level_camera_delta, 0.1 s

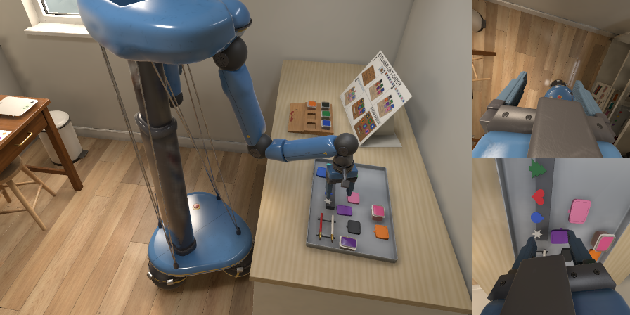R 359 929 837, 7 100 -2, 100 -7 5, 64. L -365 878 1682, -5 96 28, 99 8 -9, 94. Base. Camera 1840, -1 67 74, 100 1 0

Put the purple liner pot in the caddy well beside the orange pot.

R501500438502515505501 L500500500 B500500500
